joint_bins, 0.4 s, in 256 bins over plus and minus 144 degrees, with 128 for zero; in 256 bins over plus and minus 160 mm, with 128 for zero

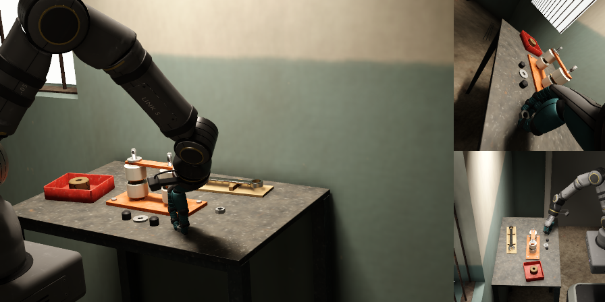R joints 59 29 24 117 40 41 -119, 406 -130 812, 0 -1 -100, 65 76 -1, 11, tips 12 27 104, 20 52 105, 6 50 105. Torso joints 493. Base. Camera -609 -860 1319, 82 50 -28, 51 -86 -6

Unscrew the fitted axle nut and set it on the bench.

128 128 128 128 128 128 128 46 128 121 129 129 134 129 128 132 129 128 128 128 128
